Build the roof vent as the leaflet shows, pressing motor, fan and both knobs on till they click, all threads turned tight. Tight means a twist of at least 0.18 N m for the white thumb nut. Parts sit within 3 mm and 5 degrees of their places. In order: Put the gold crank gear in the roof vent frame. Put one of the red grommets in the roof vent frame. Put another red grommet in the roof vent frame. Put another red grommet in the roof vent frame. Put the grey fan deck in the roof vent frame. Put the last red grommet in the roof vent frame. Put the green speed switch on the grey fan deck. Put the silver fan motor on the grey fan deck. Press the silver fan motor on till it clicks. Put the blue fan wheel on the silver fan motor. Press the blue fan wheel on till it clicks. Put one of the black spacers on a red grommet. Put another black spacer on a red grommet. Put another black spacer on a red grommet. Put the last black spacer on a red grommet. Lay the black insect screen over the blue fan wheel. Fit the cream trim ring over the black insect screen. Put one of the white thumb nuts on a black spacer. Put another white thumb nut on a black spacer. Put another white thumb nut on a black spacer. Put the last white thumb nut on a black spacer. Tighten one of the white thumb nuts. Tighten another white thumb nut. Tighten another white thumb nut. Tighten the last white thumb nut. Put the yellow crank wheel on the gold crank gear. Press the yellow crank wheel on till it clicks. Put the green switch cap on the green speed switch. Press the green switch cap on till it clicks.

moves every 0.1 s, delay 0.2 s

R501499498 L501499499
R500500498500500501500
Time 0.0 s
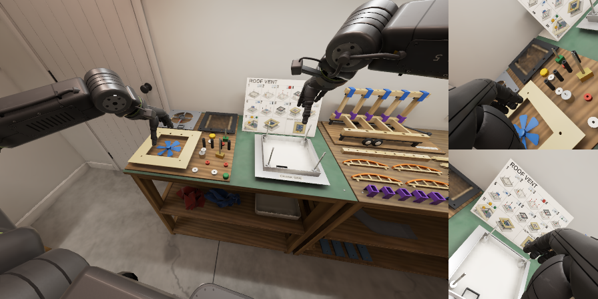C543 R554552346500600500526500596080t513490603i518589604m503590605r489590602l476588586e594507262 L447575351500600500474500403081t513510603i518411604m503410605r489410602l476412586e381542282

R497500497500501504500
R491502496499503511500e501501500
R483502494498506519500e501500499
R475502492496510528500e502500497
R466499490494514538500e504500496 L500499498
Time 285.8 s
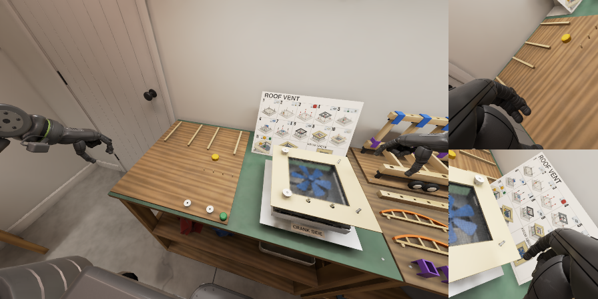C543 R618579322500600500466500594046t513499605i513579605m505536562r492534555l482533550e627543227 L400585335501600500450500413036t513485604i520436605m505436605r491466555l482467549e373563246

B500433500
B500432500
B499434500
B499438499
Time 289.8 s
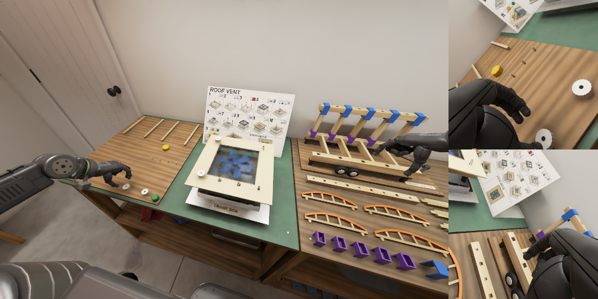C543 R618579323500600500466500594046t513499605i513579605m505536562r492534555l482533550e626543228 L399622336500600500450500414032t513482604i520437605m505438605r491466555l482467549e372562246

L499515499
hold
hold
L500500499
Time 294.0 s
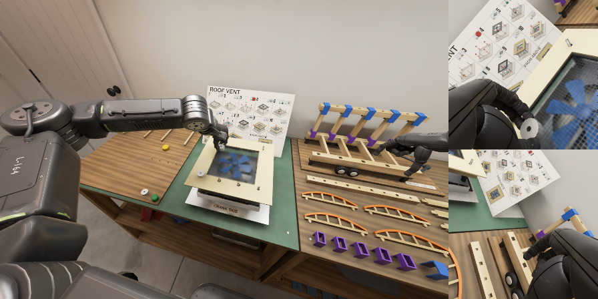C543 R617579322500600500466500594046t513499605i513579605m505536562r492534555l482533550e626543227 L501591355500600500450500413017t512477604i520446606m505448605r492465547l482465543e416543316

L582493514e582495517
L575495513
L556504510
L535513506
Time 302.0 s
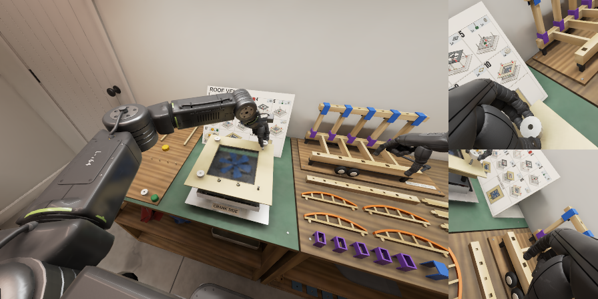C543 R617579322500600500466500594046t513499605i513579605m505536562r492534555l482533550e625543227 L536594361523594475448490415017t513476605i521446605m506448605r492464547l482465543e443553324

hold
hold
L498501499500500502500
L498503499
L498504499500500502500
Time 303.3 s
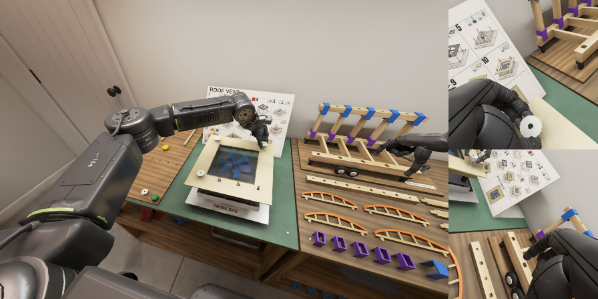C543 R617579322500600500466500594046t513499605i513579605m505536562r492534555l482533550e625543227 L535596362522594474449489415016t514476605i521446605m506449605r492464547l482465543e443554324

hold
hold
L498499499499500499500
L498499500495500498500t501486496i497511497m500501500
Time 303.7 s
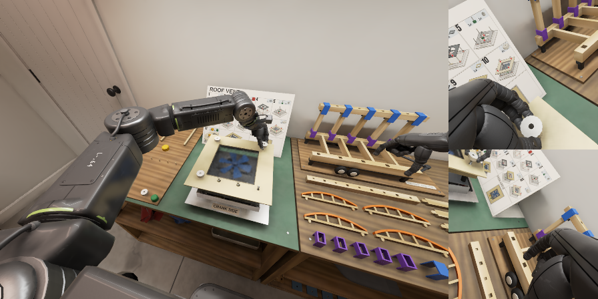C543 R617579322500600500466500594046t513499605i513579605m505536562r492534555l482533550e625543227 L535596361522594474449488415017t514476605i521446605m506449605r492464547l482465543e443553324

L497500501492500496500
L497500501490500495500
L497501502491500495500
L498501501494500497500m500503499
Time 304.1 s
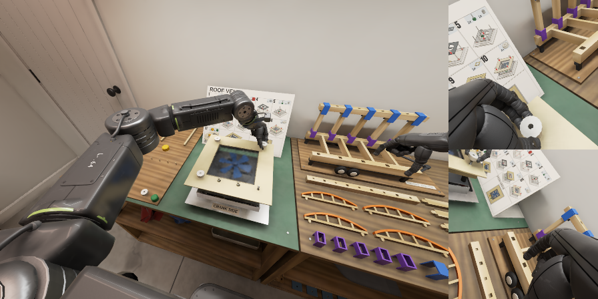C543 R617579322500600500466500594046t513499605i513579605m505536562r492534555l482533550e625543227 L535595361524592469448485416017t513476605i519445605m506448606r492464547l482465543e443554324

L498502500
L499504499
L499505499
L499499499
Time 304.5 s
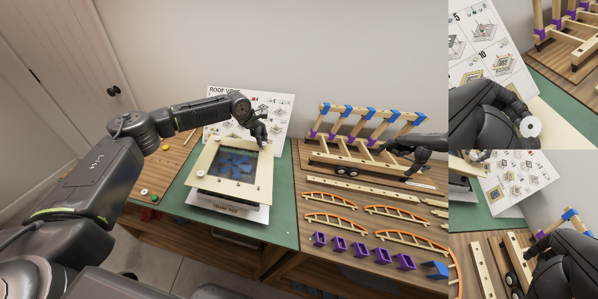C543 R617579322500600500466500594046t513499605i513579605m505536562r492534555l482533550e625543227 L535596362527589463448481417017t513476605i519445605m506449605r492464547l482465543e443556324

L499499499
hold
hold
hold
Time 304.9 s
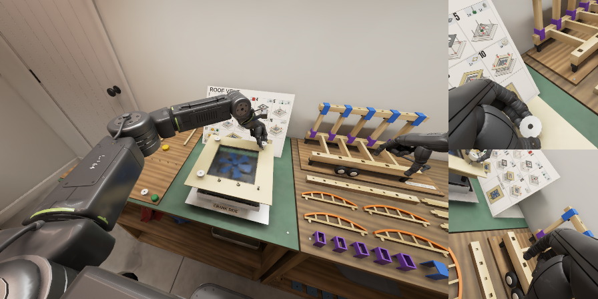C543 R617579322500600500466500594046t513499605i513579605m505536562r492534555l482533550e625543227 L535596362527589463448481417016t513476605i519445605m506449605r492464547l482465543e443556324

hold
R497499500
R489502506500497500500
R478505514500493500500
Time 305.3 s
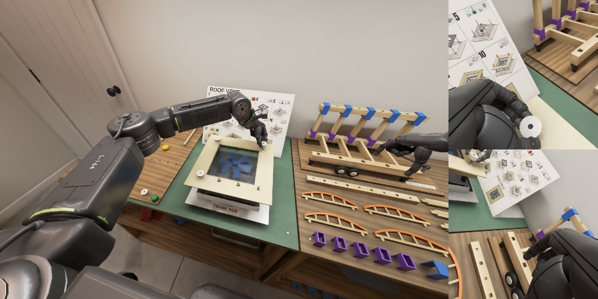C543 R617579322500600500466500594046t513499605i513579605m505536562r492534555l482533550e625543227 L535596362527589463448481417016t513476605i519445605m506449605r492464547l482465543e443556324

R463510525500487500500
R451513535500482500500
R440517542500479500500e485494555
R434519546500477500500e480497561
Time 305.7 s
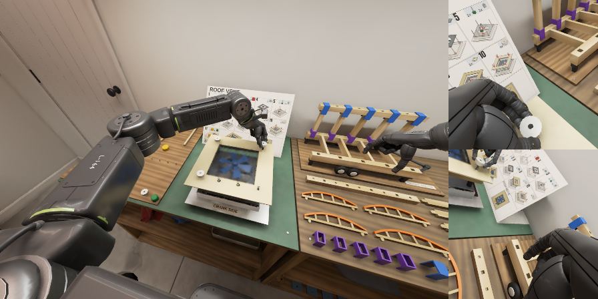C543 R609581329500600500456500590046t513499605i513579605m505536562r492534555l482533550e624542235 L535596362527589463448481417016t513476605i519445605m506449605r492464547l482465543e443556324

R431520547501476500500e474499567
R430520548501475500500
R432519546501476500500
R437518543501478500500
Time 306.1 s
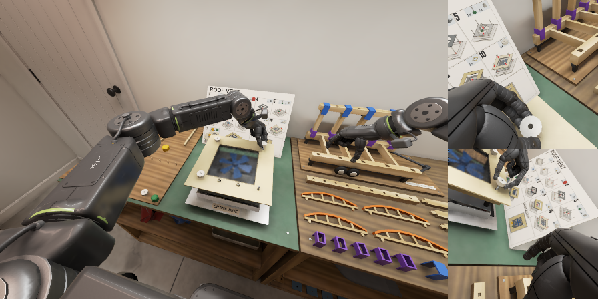C543 R591587341500600499438501578046t513499605i513579605m505536562r492534555l482533550e620541249 L535596362527589463448481417017t513476605i519445605m506449606r492464547l482465543e443556324

R447515535501482500500 Lt501487496i499511497
R459511527501486500500
R475507516
R487503507
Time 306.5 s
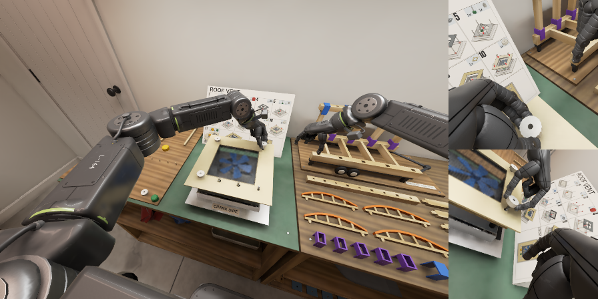C543 R572593355500600500420500560046t513499605i513579605m505536562r492534555l482533550e607545270 L535596361527589463448481417017t513476604i520445605m506449606r492464547l482465543e443556324

hold
hold
hold
L499499499
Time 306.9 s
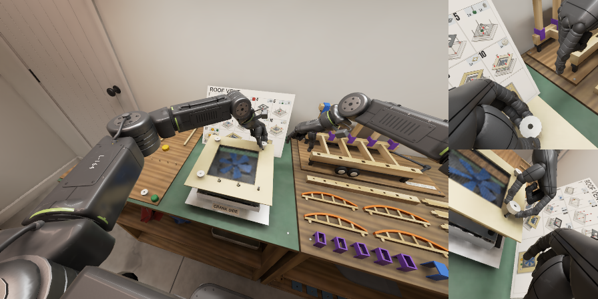C543 R568594357500600500418500558046t513499605i513579605m505536562r492534555l482533550e604546273 L535596361527589463448481417016t512476604i520445605m506449606r492464547l482465543e443556324

L499498499
L500497498502500500500
L501496498504500501500
hold
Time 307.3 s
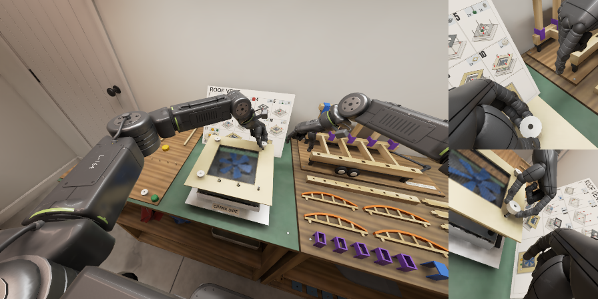C543 R568594357500600500418500558046t513499605i513579605m505536562r492534555l482533550e604546273 L535596361527589463448481417016t512476604i520445605m506449606r492464547l482465543e443556324

hold
L500499498
L500499498501500500500
hold
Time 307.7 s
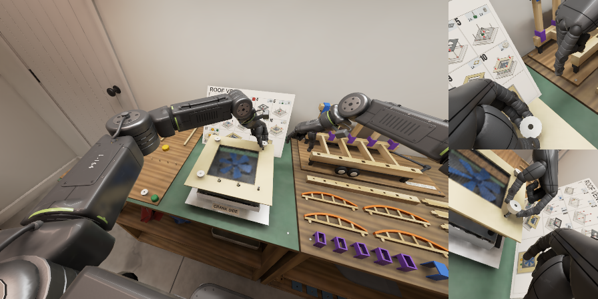C543 R568594357500600500418500558046t513499605i513579605m505536562r492534555l482533550e604546273 L536595361526590466448484416016t512476604i520445605m506449606r492464547l482465543e443555324

hold
hold
L499500499499500498500t503487496m499503498
L499500500498500497500
L499502500
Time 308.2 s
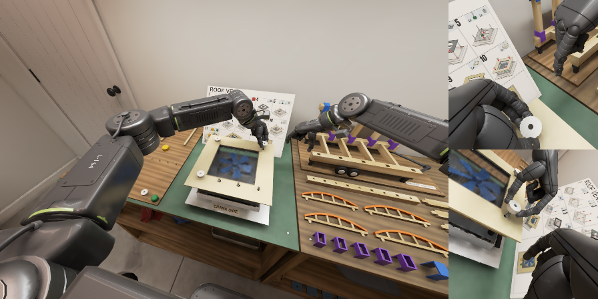C543 R568594357500600500418500558046t513499605i513579605m505536562r492534555l482533550e604546273 L536595361526591467448484416016t512476604i520445605m506449606r492464547l482465543e443555324

L499503500
L499505499
L499505498
L499506498
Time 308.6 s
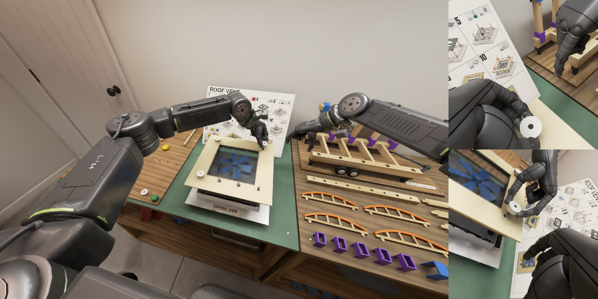C543 R568594357500600500418500558046t513499605i513579605m505536562r492534555l482533550e604546273 L536596361528589465448484416016t512476604i520445605m505449605r492464547l482465543e443557324

L499506499
L499505499
hold
hold
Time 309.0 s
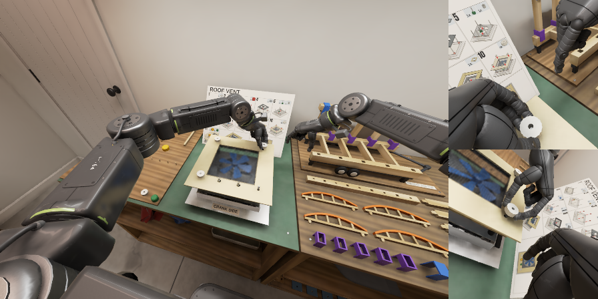C543 R568594357500600500418500558046t513499605i513579605m505536562r492534555l482533550e604546273 L536597361528589465448484416016t513476604i520445605m505449605r492464547l482465543e442557324

hold
hold
R498490494t500504500i500494500e500492499 L499499499t501494499i499506499m500501500
R497482485t500510500i500488500 L499498499t500501500i500501500m500501500
R493482465t500510500i500488500 Li500499500m500499500
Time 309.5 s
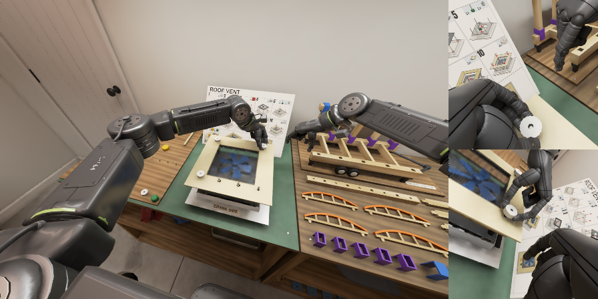C543 R568594357500600500418500558046t513499605i513579605m505536562r492534555l482533550e604546273 L536598361528589465448484416016t513476604i520445605m505449605r492464547l482465543e442558324

R490488443t500510500i500495500 L499497498t500501500i500498500m500498500
R487495425t500498500i500499500e536489447 L500497498t500501500i500498500m500497500
R485499415t500502500i500494500m500500499e535493442 L500495498t500502500i500497500m500497500
R484501413499499501500t500498500i500498500m499500500e530495442 L498486498t500508500i500493500m500490500r500501503l500502502
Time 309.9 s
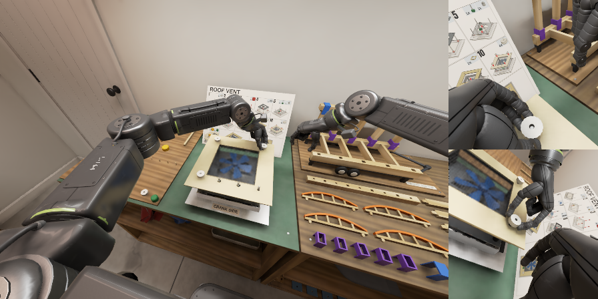C543 R567589349501600501418500558030t513509605i513568605m505536562r492534555l482533550e609542266 L536598361528589465448484416020t513478604i520443606m505448605r492464547l482465543e442558323

R484502418t500502500m499500500e525500445 L493477497501500500500t500506500i500494500l500501502
R486501431t500504500i500501500m500500501e518502455 L476473493502501501500r500502506l501502505
R488501447t500505499i500495499m501500500 L458475488504503502500r500500504l501501503
R492500467t500500499i499500500 L439485482506504504500r500500502l500500502
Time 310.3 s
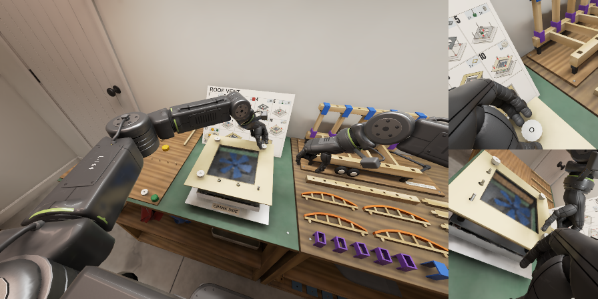C543 R562589322500600501418500558029t513509605i513566605m505536562r492534555l482533550e621539244 L535594361528589465448484416034t512484605i520437606m505438605r492465549l481466545e440555324

R494500482t500501500i500501500 L426495479507505505500r500500502l500500501
L420503477507505505500l500500501e428498475
L417508476507505505500e426501468
L417509475507506505500r500500502l500500501e429501462
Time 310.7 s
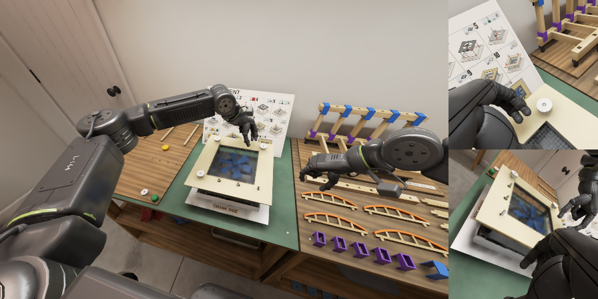C543 R560590311500600500418500557026t513512604i512565605m506536562r492534555l482533550e623541239 L517589357524592470445488417035t512485604i520436606m505437605r492466553l482467548e421554319

L417509474508506506500l500500501e432502456
L417509474508506506500l500500501
L417509474508506506500
L417509475507506506500l501500501
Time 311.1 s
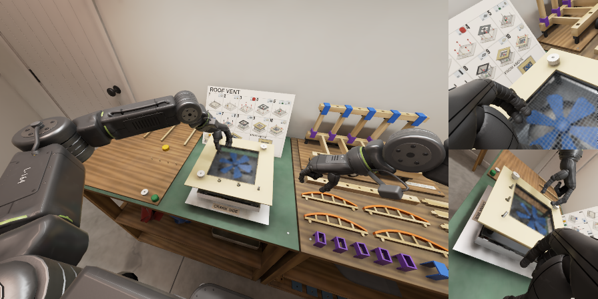C543 R560590311500600500418500557025t513513605i513566605m506536562r492534555l482533550e623541239 L492592350518596478441492420036t512485604i520436606m505437605r492466555l482467549e399554306

L417509475507506506500
L417509475507506506500
L418509474508505506500
L418509474508505506500
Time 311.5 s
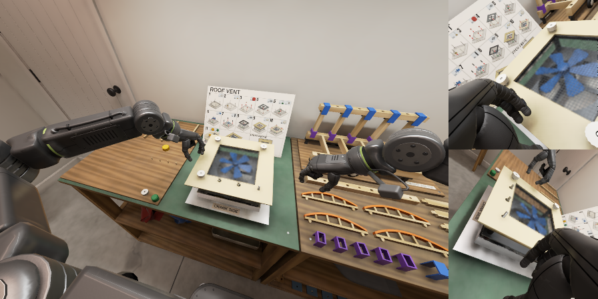C543 R560590311500600500418500557025t513513605i513566605m506536562r492534555l482533550e623541239 L466595343511598485437496423036t512485604i520436606m505437605r492466555l482467550e382555286

L418510474508505506500
Re500501501 L419514475507506506500e482498426
L423521476507505505500e489500433
L439535481505504504500
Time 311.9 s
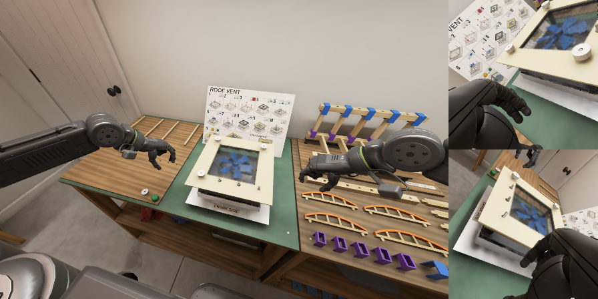C543 R560590311500600500418500557025t513513605i513566605m506536562r492534555l482533550e623541239 L441598336505600494433499426036t512485604i520436606m505437605r492466555l483467550e373553262

L457547486504503503500
L476549492
R501500500 L488541495
L495527497
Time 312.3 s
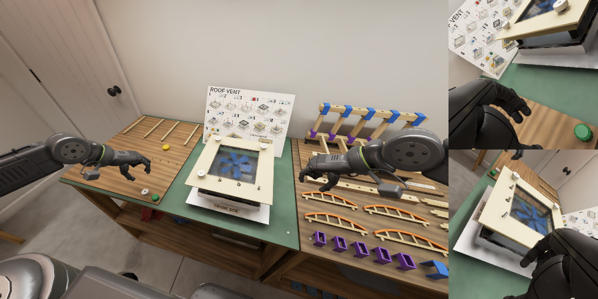C543 R560590311500600500418500557025t513513605i513566605m506536562r492534555l482533550e624541240 L422609331501600499430500429036t512485604i520436606m505437605r492466555l483467550e372554250

hold
hold
hold
hold
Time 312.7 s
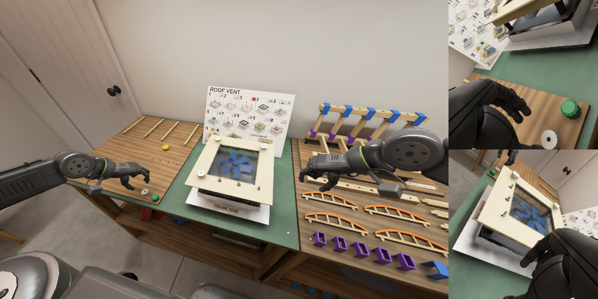C543 R560590311500600500418500557025t513513605i513566605m506536562r492534555l482533550e624541239 L420617330500600500429500429036t512485604i520436606m505437605r492466555l483467550e372553250

hold
hold
L501499500
R501500498 L502499500
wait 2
L501499499
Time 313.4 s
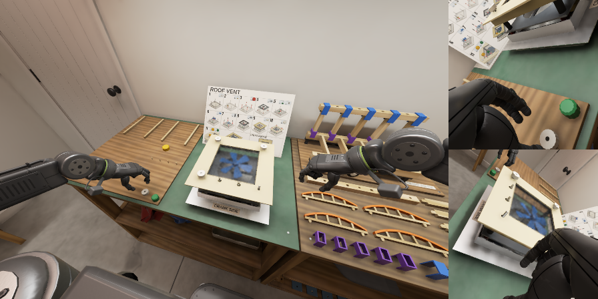C543 R560590311500600500418500557025t513513605i513566605m506536562r492534555l482533550e624541239 L420618330500600500429500429036t512485604i520436606m505437605r492466555l483467550e372553251

R501499499
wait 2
L500512499t500499500i500501500
L500523500
L499533500
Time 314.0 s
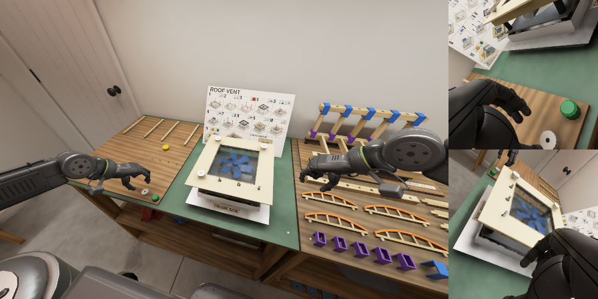C543 R561590311500600500418500557025t513513605i513566605m506536562r492534555l482533550e624541239 L420618330500600500429500429036t512485604i520436606m505437605r492466555l483467550e372553251

L499533500501500500500
R500500499 L500524499
hold
hold
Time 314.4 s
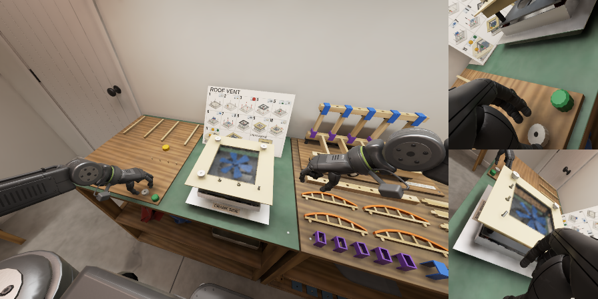C543 R561590311500600500418500557025t513513605i513566605m506536562r492534555l482533550e624541239 L420627330500600500429500429034t512484604i520437606m505437605r492466555l483467550e372554254

hold
hold
L500500499500500501500t500497500i500504500m501503500
Lt500495500i500507500m501505500
L500501499
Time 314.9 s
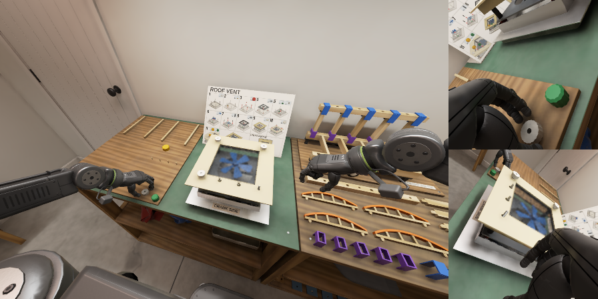C543 R561590311500600500418500557025t513513605i513566605m506536562r492534555l482533550e624541239 L420629330500600500429501429034t512484604i520437606m505437605r492466555l483467550e372554255

L500501499t500496500i500507500m500505500
L500501499t500496500i500507500m500505500
L500501499t500496500i500507500m500505500
Lt500501500i500502499m500505500
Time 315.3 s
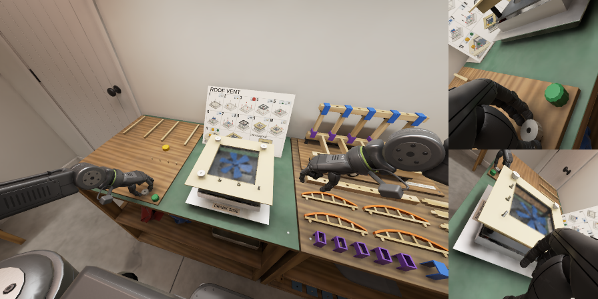C543 R561590311500600500418500557025t513513605i513566605m506536562r492534555l482533550e624541239 L420630330500600500429500429024t513479605i520444606m506442605r492466555l483467550e372554255

Lt500498500i499504499m500501500
Lt501493498i499505498m499502499r500500499l500500499
Lt501487497i499507498m499503498r500500497l500500498
hold
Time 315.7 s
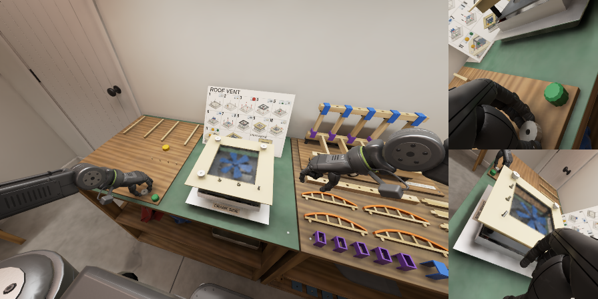C543 R561590311500600500418500557025t513513605i513566605m506536562r492534555l482533550e624541239 L420630330499600500429500429021t512480605i520448606m506446606r492466555l483467550e372554256

Ll500500498
Lt501490498r500500498l500500498
Lr500500498
L501498499
L503488499t502489498r500500498l501499498
L508476500
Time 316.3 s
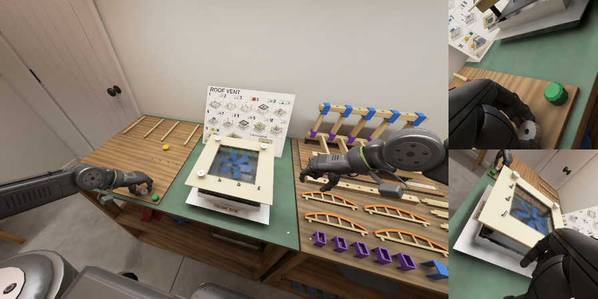C543 R561590311500600500418500557025t513513605i513566605m506536562r492534555l482533550e624541239 L420630330500600500429500429018t512478605i520449606m505446605r492466551l482467546e372554256

L524464501e499501500
L541456503r499500498l500500498e501503510
L557451504e503504523
L565448505e506504535
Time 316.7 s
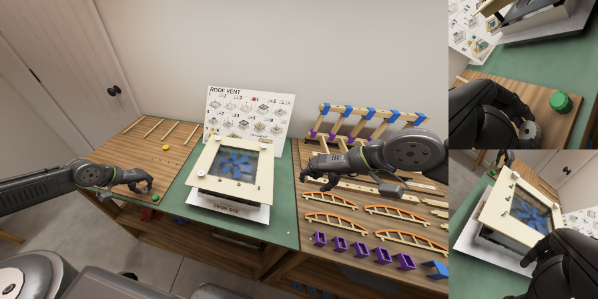C543 R561590311500600500418500557025t513513605i513566605m506536562r492534555l482533550e624541239 L422625331500600500429500429018t512478605i520449606m505446605r492466550l483466545e372554255

L569447505
L570446505t501490497r500499499l500499499
L572447503
L573449501
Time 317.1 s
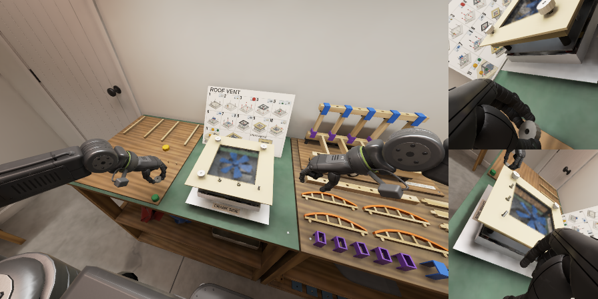C543 R561590311500600500418500557025t513513605i513566605m506536562r492534555l482533550e624541239 L441609332499600500429499429018t512478605i520449606m505446605r491466548l482466543e373555263

L576453497500500499500
L578458494
L581465488r500499500e552483571
L582472483e561480568
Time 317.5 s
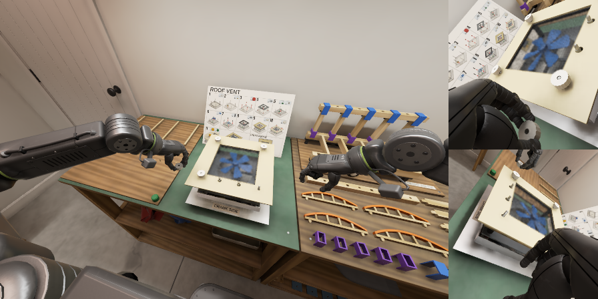C543 R561590311500600500418500557025t513513605i513566605m506536562r492534555l482533550e624541239 L466592333499600500429499429018t512478604i520449606m505446605r492465547l482465543e384553289

L583480477e567475562
L583487473500500499500e575467554
L583493469e580459545
L581498467e583456535
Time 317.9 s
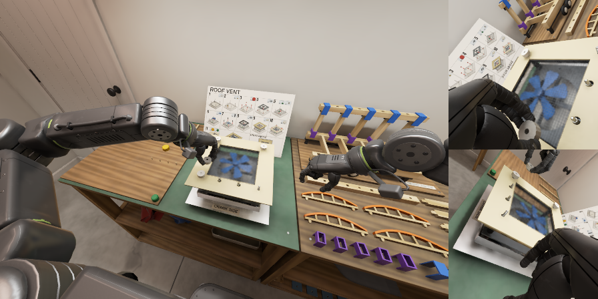C543 R561590311500600500418500557025t513513605i513566605m506536562r492534555l482533550e623541239 L489584329499600500429499429018t512478604i520449606m505446605r492464547l482465543e397548304

L573510469e581469527
L562522473e573481519
L542531481e553491512
L523532489e533500507
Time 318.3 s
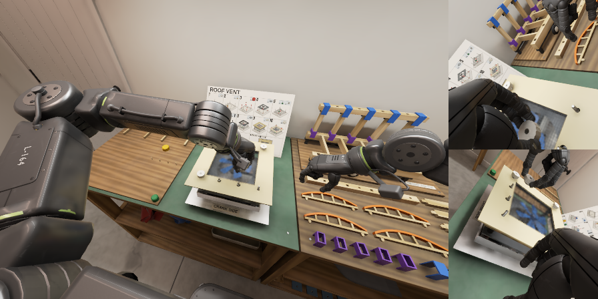C543 R560590311500600500418500557025t513513605i513566605m506536562r492534555l482533550e623541239 L516584319499600500429499429018t512478604i520449606m505446605r492464547l482465543e428535319

L508524495
L501514498
hold
hold
